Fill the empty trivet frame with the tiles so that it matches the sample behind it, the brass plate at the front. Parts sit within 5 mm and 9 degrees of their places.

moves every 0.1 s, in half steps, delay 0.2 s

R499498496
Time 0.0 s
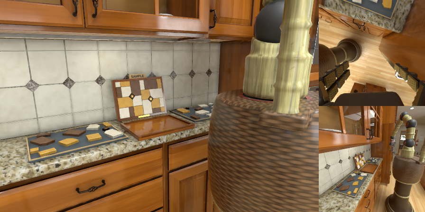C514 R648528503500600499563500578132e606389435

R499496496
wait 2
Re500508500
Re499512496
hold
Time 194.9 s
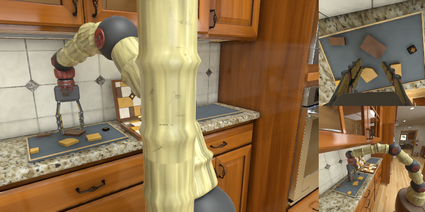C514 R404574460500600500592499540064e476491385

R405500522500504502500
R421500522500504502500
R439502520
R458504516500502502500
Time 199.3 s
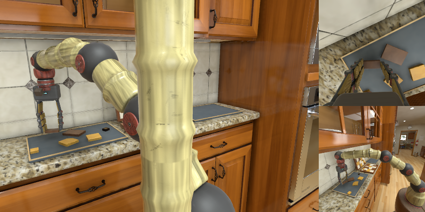C514 R386573463500600500599500516054e464502391

R603498493498538499500
R602496499500538498500
R604494505500538498500
R603496509500538498500
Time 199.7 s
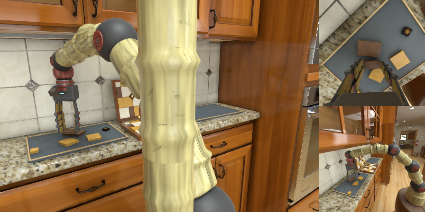C514 R407574461499600500599501489054e478489384

R600496516500538498500
R598496524500538498500
R596496533500538500500
R593498540500538500500
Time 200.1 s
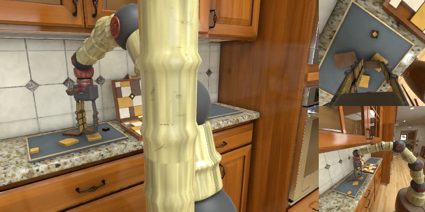C514 R427573463500600500593500463054e490483380

R589496547500538500500
R583496555500538498500
R578496562501538498500
R566496565501534498500
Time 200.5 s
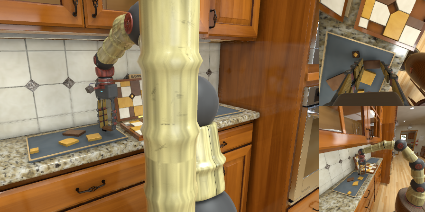C514 R446573471499600500579501439054e498482381

R557496559502530500500
R542498550502526500500
R531498538502520500500
R518496527502514500500
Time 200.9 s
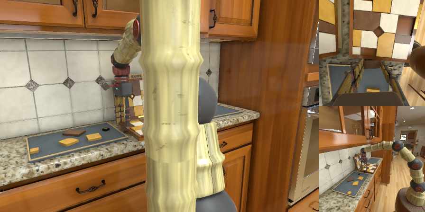C514 R460573484500600500562500422054e501484389

R511498514500508500500
R503496505
hold
hold
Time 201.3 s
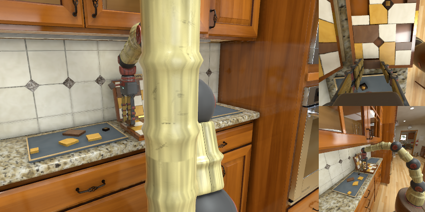C514 R465574490500600500553500415054e502486393

R501498496
hold
hold
hold
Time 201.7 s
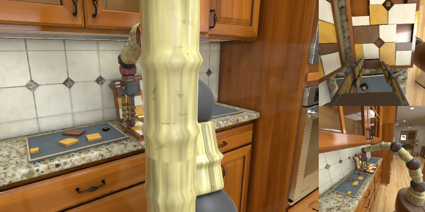C514 R465574491500600500553500415054e502487393

R497494497
R497494495
hold
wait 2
R500500498
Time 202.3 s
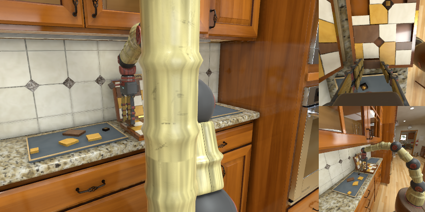C514 R464574490500600500553500415054e502487393

R500502500
R502504500
R501506498
R501508496502500500500
R500510498
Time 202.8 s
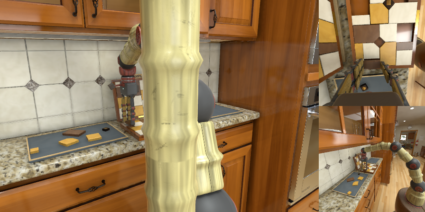C514 R464575491500600500553500415054e502487394

R500506498
hold
hold
hold
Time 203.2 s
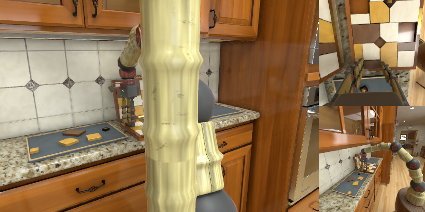C514 R464577491500600500553500415054e501487394

R501496496500500500510
R501496498500500500507
hold
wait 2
R499496496
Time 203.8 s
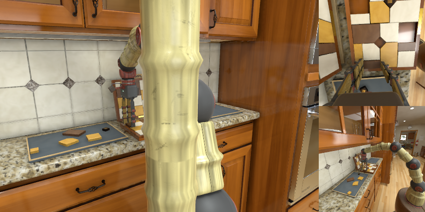C514 R465577491500600500553500415057e501487394

R499494496
R499488496
R497484495
R491482488
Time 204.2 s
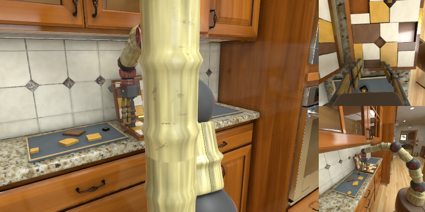C514 R464577491500600500553500415061e501487394

R480484478
R467486465500502500500
R450488452
R434490437500502500500
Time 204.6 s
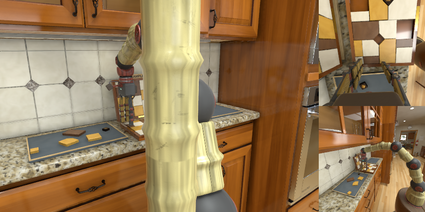C514 R462574488500600501553500415061e501486392

R424494429500502500503
R421494424500504500500
R423498425
R429500432
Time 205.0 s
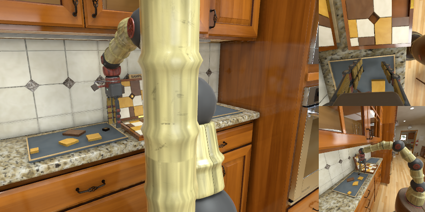C514 R448573476500600501551500414061e498483385

R439504442498502500500
R452506454
R466508467499502502500
R479506478
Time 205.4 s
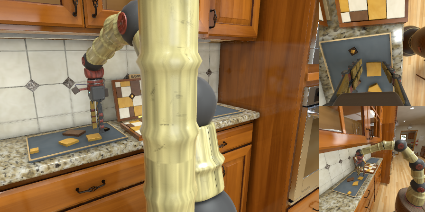C514 R434574463501600501549500413064e493482379

R491502488
R497500495
hold
hold
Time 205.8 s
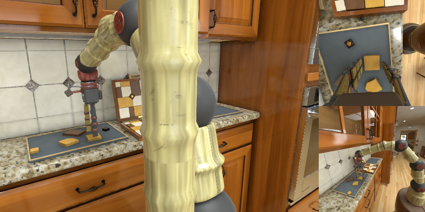C514 R430576459500600500549500413064e492482377

hold
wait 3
R504496499
hold
hold
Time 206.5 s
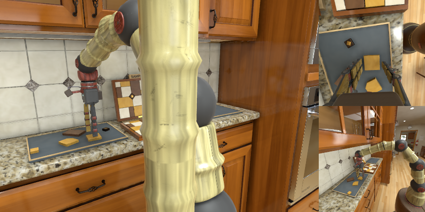C514 R430576459500600500549500413064e492482378

hold
R500504500
R500508500
R501514498
R501512498
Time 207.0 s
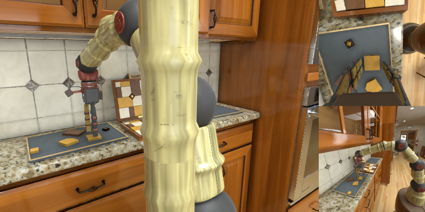C514 R430576460500600500549500413064e492482378

R501510498
R501504498
R501502498
hold
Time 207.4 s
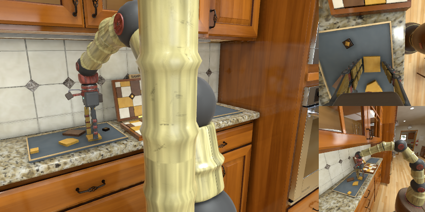C514 R430579460500600500549500413064e491483378

hold
R502496500500500500487
hold
hold
hold
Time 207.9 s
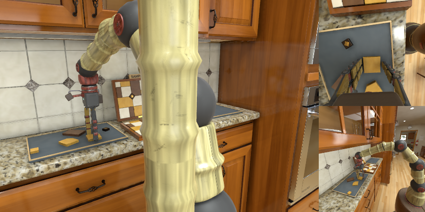C514 R430580460500600500549500413064e491483378

hold
hold
R501490498
R501480498500500500495
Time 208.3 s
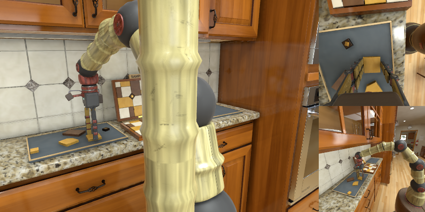C514 R430580460500600500549500413054e491483378

R504468499
R513464501
R526468506
R543476510
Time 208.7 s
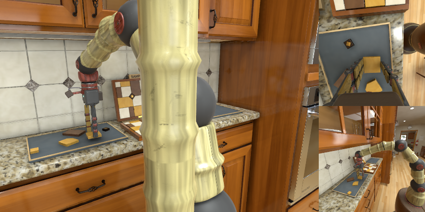C514 R430576460500600500549500413054e492482378

R561484517500498500500
R579490521
R592492524
R597494527
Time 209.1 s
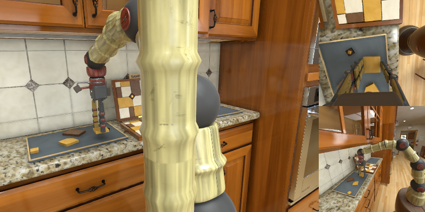C514 R440572463500600500550500413054e496480377

R597494527501498498500
R597498527
R597496527501498498500
R599496526
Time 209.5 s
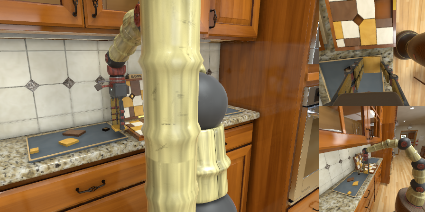C514 R459572468500600500551500414054e503478376

R598496524
R598498524500498500500
R592498524
R585500521501498498500
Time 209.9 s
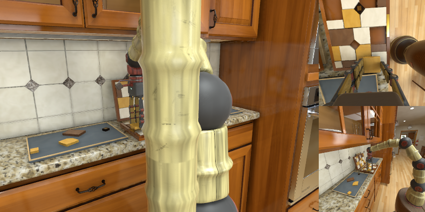C514 R479572474500600500551500414054e510477376

R572500518
R557500514
R541500509
R526502506
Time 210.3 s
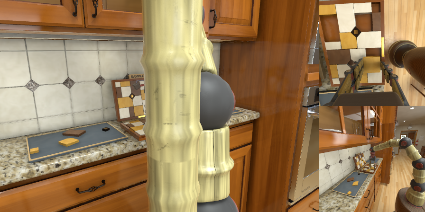C514 R495573479500600500552500415054e515478378

R513500501
R506498499
hold
hold
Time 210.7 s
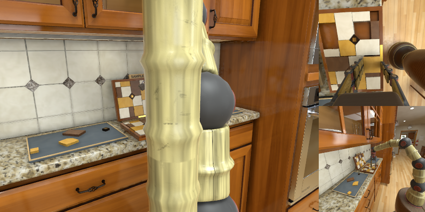C514 R500574480500600500552500415054e516478379

hold
R500496498
hold
R497496497
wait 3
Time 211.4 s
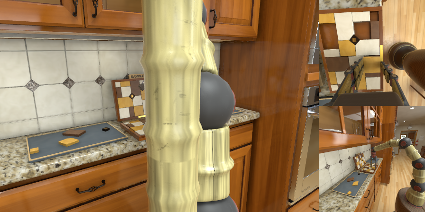C514 R500574480500600500552500415054e516478379

R501498498500498502500
R501502498
R501504496
R501506496
R500508498
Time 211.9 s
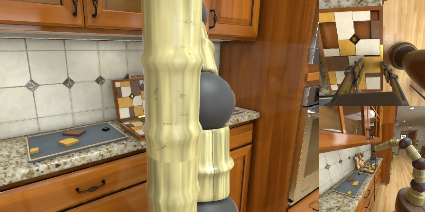C514 R500574480500600501553501415054e517478379

R501510498
R501508496
R501502496
hold
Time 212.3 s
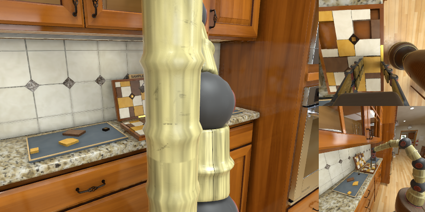C514 R500577480500600501553501415054e516478380

hold
R500496498500500500510
R500496498500500500507
hold
hold
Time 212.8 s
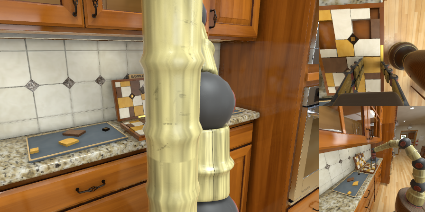C514 R500577480500600501553501415054e516478380

hold
hold
R501494498
R501490496
R497484495
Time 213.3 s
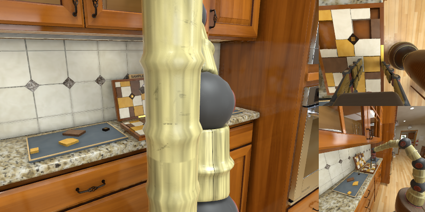C514 R500577480500600501553501415061e516479380

R488482493500498500500
R475480487500496500500
R459482483500494500500
R439482475500492500500
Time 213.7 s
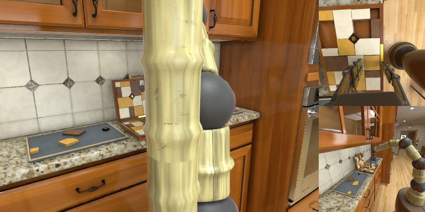C514 R499575479500600500553501415061e516478379

R421486469500490500500
R407488464500488500500
R403492461500486500500
R401492461500486502500
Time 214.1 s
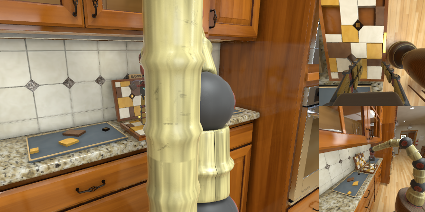C514 R487573475500600500558500418061e513477376

R401494461500486502500
R401496461500486502500
R401498461498486500500
R401496461499486502500
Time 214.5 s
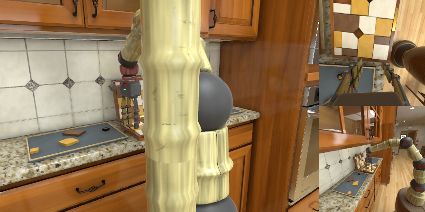C514 R467572468500600501565500424061e507477374

R401496463500486502500
R403496461500486502503
R403498461500488502500
R401500463499488502500
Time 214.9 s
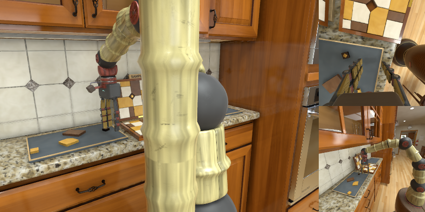C514 R447572461500600501573500431061e500478373

R401500463499486502500
R406502464498486500500
R414504467500488502500
R428506472500490502500
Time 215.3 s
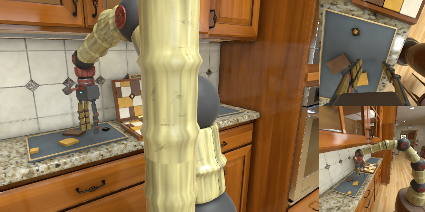C514 R427572454500600500579500438064e492480374

R443510476500492502500
R460512485500494502500
R477512489
R488506494
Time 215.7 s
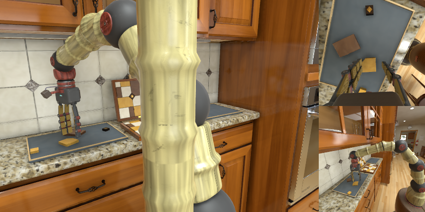C514 R411574448501600501583500445064e484483375

hold
hold
hold
hold
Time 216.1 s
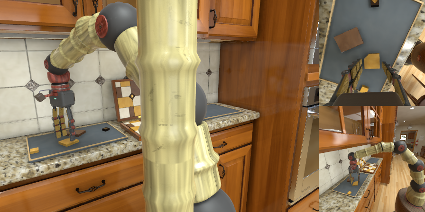C514 R407576446500600501584500446064e482484375

hold
R506498501
hold
hold
R502496500500498500500
